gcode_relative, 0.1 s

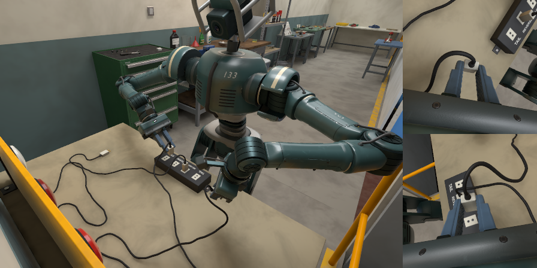R 308 -55 134, 3 78 -62, 99 -12 -11, 21. L 375 208 145, -10 -41 -90, -90 -35 26, 21. Base. Camera 753 439 611, -67 -52 -53, -63 77 4

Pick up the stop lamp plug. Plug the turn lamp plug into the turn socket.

T1 G91 G1 X-7.2 Y-2.6 Z-11.9 A1.9 B-1.9 C1.9 S0.0
T2 G91 G1 X0.0 Y0.0 Z0.0 A0.0 B0.0 C0.0 S0.0
